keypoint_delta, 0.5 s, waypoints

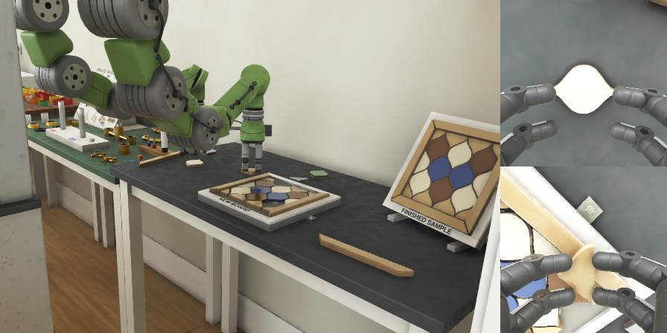R 16 404 1303, 0 100 0, 1 0 100, 16, tips 18 -16 130, 18 15 130, -18 15 130, -18 -16 131. L -170 427 1537, 0 100 0, 35 0 94, 47, tips 18 31 131, 18 -31 131, -18 -31 131, -18 32 130. Base. Camera 463, 1 29 96, 100 -3 0

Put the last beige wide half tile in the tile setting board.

R545499491492500517507500483t500504498i500493496m500492496r500509495 L500500500498500496501500504t500500500i500500500m500500500r500500500 B500500500
